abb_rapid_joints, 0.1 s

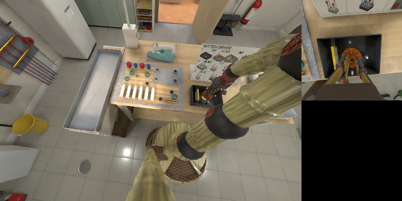R joints 32 25 -16 135 -2 34 -24, 417 -247 88, 2 -4 -100, -10 -99 4, 20. Torso joints 213. Base. Camera 34 192 794, 38 2 -92, 6 -100 0
MoveAbsJ [31.8,24.8,-16.2,135.2,-2.4,34.1,-24.2], vmax, fine, tool0;
g_MoveTo 19.9;
Set_torso [213.3];
Set_base [0.0,0.0,0.0];

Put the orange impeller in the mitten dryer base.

MoveAbsJ [31.7,25.5,-15.7,135.4,-2.5,32.7,-23.9], vmax, fine, tool0;
g_MoveTo 0.3;
